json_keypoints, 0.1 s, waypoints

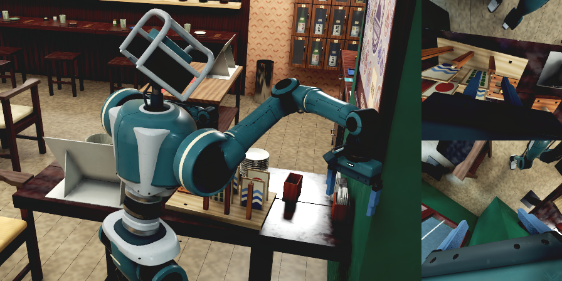R 257 -524 1202, 0 0 -100, 0 100 0, 110. L 360 173 971, 1 1 -100, -52 85 0, 44. Base. Camera -639 -1062 1800, 58 70 -41, 78 -63 3
{"right": {"points": [256.5, -524.1, 1321.9, 256.9, -589.2, 1202.0, 256.8, -459.2, 1201.8]}, "left": {"points": [359.2, 172.0, 1091.4, 343.7, 200.2, 971.4, 377.0, 145.3, 971.3]}, "base": [0.0, 0.0, 0.000]}

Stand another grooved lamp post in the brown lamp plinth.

{"right": {"points": [256.6, -524.1, 1322.2, 257.0, -589.2, 1202.3, 256.9, -459.2, 1202.2]}, "left": {"points": [359.0, 172.7, 1079.4, 344.0, 200.4, 959.2, 376.7, 145.1, 959.5]}, "base": [-0.3, 0.0, 0.000]}
